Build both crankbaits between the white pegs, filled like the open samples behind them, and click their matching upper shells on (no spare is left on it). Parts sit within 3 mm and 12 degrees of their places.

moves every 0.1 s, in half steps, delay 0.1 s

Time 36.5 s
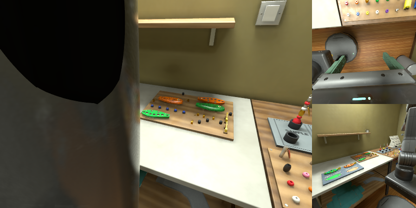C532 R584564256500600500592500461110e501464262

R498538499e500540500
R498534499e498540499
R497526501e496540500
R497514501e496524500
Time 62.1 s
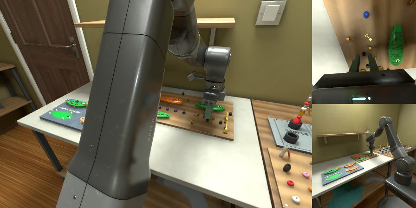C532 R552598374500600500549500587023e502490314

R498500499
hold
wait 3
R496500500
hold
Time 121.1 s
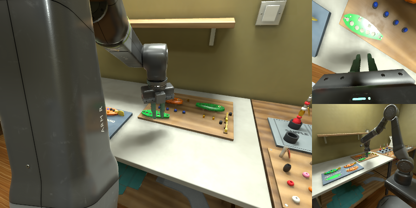C532 R507592367500600500599500516020e480478298

R629498478500546500500
R629498478498544499500
R628498480499544497500
R625498481499542497500
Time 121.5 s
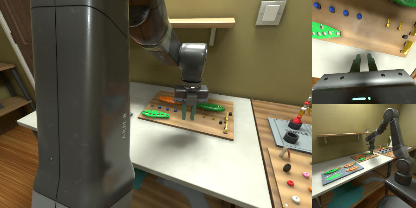C532 R536592362500600500598500482020e492481301

R618502481501532498500
R605508483500520500500
R577514486
R550516491499504497500
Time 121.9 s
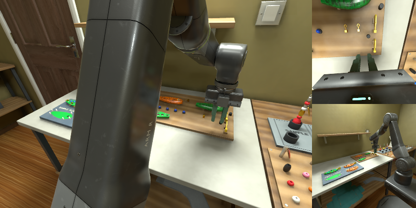C532 R560593358499600500592501461020e504486305

R524512496
R506508499
R500502500
R498500499
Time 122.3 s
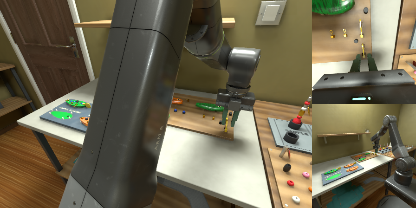C532 R565596358500600499592500460020e507488306

hold
hold
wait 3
R496498500
hold
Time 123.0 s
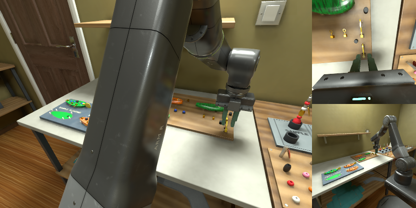C532 R565596358500600499592499461020e506487306

hold
hold
R499508497
R499516497
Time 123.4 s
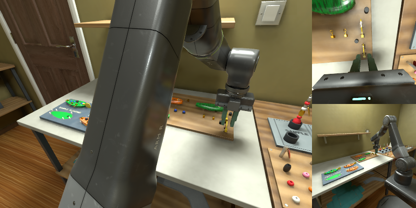C532 R565597358501600499592499461020e507488306

R499518497500502500500
R498516499
R498512499
R498506499
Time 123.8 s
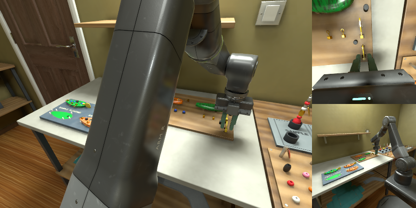C532 R565600358500600499592499460020e508489307

hold
hold
R498498499500500500480
hold
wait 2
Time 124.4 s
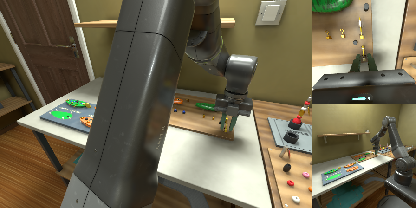C532 R565601358500600499592499460007e508489308

hold
hold
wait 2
R498482499
R496464500
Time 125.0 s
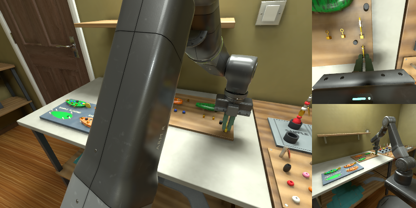C532 R565599358500600499592499460007e507488307

R476460501500502500500
R451468503500508500500
R419476506500520500500
R393484509502534501500
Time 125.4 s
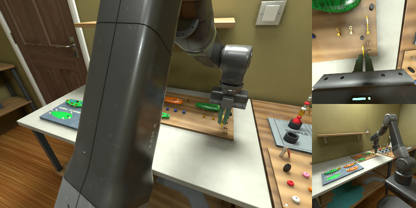C532 R555592359500600499588499453007e500484303

R376490510500546500500
R371496512500552500500
R371498512502556501500
R373496511501556503500
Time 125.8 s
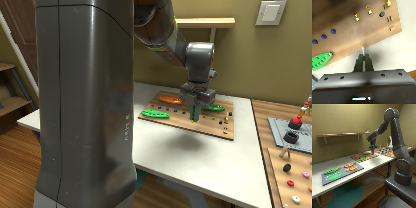C532 R527591361501600500564499423007e486479298

R373496511501556503500
R371498512500556500500
R371498512500556500500
R371496512501558503500
